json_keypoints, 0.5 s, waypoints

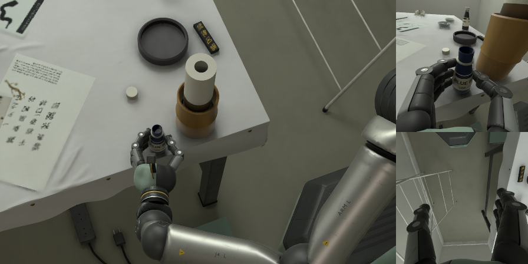R 559 23 1086, 0 0 -100, 0 100 0, 126, tips 0 -75 145, 23 74 147, 0 74 147, -23 74 147. L 323 612 796, 90 -34 -28, -35 -94 1, 32, tips 0 28 145, 23 -17 146, 0 -22 146, -23 -25 147. Camera -210 783 2094, 37 -19 -91, -36 -93 5
{"right": {"points": [559.4, 23.3, 1205.6, 559.2, -50.0, 1085.8, 559.2, 96.1, 1085.4], "thumb": [0.0, -75.3, 145.1], "index": [23.0, 73.6, 146.7], "middle": [0.0, 73.6, 146.7], "ring": [-23.0, 73.6, 146.7]}, "left": {"points": [214.9, 652.2, 830.4, 313.6, 587.5, 796.5, 331.7, 636.4, 796.0], "thumb": [0.0, 27.5, 144.7], "index": [23.0, -16.7, 146.2], "middle": [0.0, -22.4, 146.2], "ring": [-23.0, -24.9, 146.6]}}

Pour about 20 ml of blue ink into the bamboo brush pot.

{"right": {"points": [559.3, 23.1, 1205.6, 559.2, -50.1, 1085.7, 559.2, 96.0, 1085.5]}, "left": {"points": [214.9, 652.2, 829.8, 313.0, 586.1, 795.9, 332.2, 637.8, 795.3], "thumb": [0.0, 29.6, 145.1], "index": [23.0, -17.8, 146.3], "middle": [0.0, -23.4, 146.3], "ring": [-23.0, -26.0, 146.7]}}
